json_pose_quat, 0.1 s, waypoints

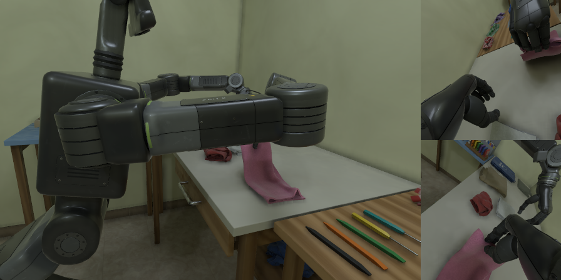R 499 80 916, 0 -1 -100, -1 100 -1, 1, tips 14 36 124, 21 52 126, 5 52 126, -12 47 122, -28 49 109. L 602 258 927, 6 -7 -100, -64 77 -9, 28, tips 15 -25 124, 21 -68 125, 4 -69 125, -12 -69 122, -28 -71 109. Base. Camera 136 -632 1139, 27 93 -26, 96 -27 4
{"right": {"position": [0.499, 0.080, 0.916], "rotation": [0.002, 0.007, -1.000, 0.007], "gripper": 0.001, "thumb": [0.014, 0.036, 0.124], "index": [0.021, 0.052, 0.126], "middle": [0.005, 0.052, 0.126], "ring": [-0.012, 0.047, 0.122], "little": [-0.028, 0.049, 0.109]}, "left": {"position": [0.602, 0.258, 0.927], "rotation": [0.013, -0.340, 0.939, -0.044], "gripper": 0.028, "thumb": [0.015, -0.025, 0.124], "index": [0.021, -0.068, 0.125], "middle": [0.004, -0.069, 0.125], "ring": [-0.012, -0.069, 0.122], "little": [-0.028, -0.071, 0.109]}, "base": [0.000, 0.000, 0.000]}

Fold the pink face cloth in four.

{"right": {"position": [0.500, 0.057, 0.932], "rotation": [0.002, 0.006, -1.000, -0.009], "gripper": 0.000, "thumb": [0.019, 0.067, 0.109], "index": [0.019, 0.030, 0.116], "middle": [0.005, 0.042, 0.120], "ring": [-0.012, 0.047, 0.121]}, "left": {"position": [0.602, 0.257, 0.926], "rotation": [0.014, -0.343, 0.938, -0.043], "gripper": 0.029}}
